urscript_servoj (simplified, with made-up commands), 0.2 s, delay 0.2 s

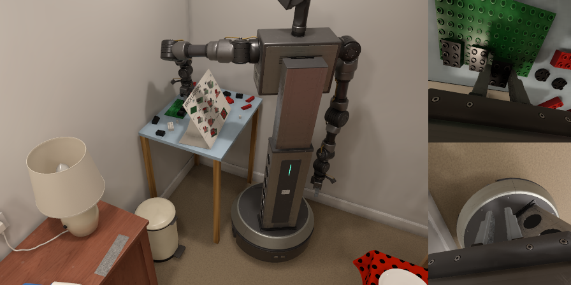R joints -3 7 -122 25 -2 -16 58, -71 -235 451, -16 0 -99, -89 43 14, 20. L joints 74 69 -111 93 -55 -7 -2, 399 538 855, 0 0 -100, 92 -40 0, 30. Torso joints 847. Base. Camera -1472 482 2042, 77 -5 -63, -6 -100 0
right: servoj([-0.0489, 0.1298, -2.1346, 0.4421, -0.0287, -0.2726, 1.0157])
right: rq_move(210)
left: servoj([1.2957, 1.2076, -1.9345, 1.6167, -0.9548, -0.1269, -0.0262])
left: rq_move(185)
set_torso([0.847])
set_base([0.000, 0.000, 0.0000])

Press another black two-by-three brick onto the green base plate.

right: servoj([-0.0481, 0.1304, -2.1345, 0.4448, -0.0292, -0.2746, 1.0158])
left: servoj([1.2749, 1.1936, -1.9350, 1.5911, -0.9283, -0.1253, -0.0389])
left: rq_move(208)
set_base([0.000, 0.000, 0.0002])
